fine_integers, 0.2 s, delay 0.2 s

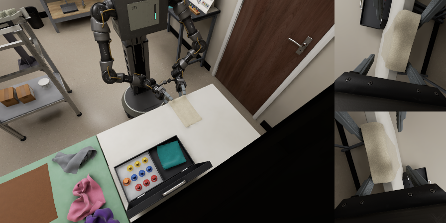R 572 -31 840, 94 31 -16, 17 -1 98, 84. L 571 78 840, 94 -30 -17, -18 0 -98, 84. Base. Camera 1177 -446 1835, -46 30 -84, 49 87 5
57183,-3149,84037,11959,15593,13803,8386,57081,7821,83962,-12009,15529,-13647,8424,0,0,0

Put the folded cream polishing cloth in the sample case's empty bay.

56613,-3141,84409,11954,15592,13806,8386,56439,7849,84336,-12011,15529,-13645,8424,-11,0,-1
